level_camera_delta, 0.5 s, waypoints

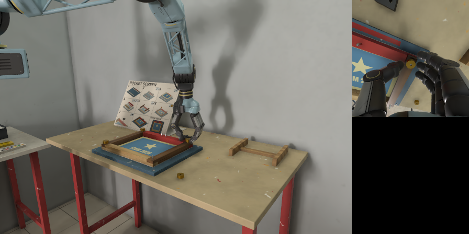R 44 365 1080, 3 100 -1, 95 -3 -32, 31, tips 0 -28 176, 30 25 178, 0 26 178, -30 26 178. Camera 433, -1 25 97, 100 2 0

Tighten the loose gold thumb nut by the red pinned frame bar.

R501501498500405501501t500499499i500500500m500501500r500500500
